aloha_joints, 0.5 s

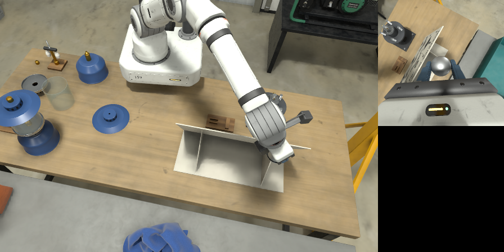R joints -31 45 63 29 72 86, 591 444 307, -20 42 -88, 90 44 1, 47. Torso joints 614. Base. Camera 988 190 989, -56 0 -83, -6 100 4
[-0.547, 0.784, 1.094, 0.510, 1.254, 1.500, 0.43, 0.614, 0.000, 0.000, 0.000]

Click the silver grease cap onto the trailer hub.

[-0.681, 0.564, 1.463, 0.543, 1.074, 1.521, 0.34, 0.614, 0.000, 0.000, 0.000]
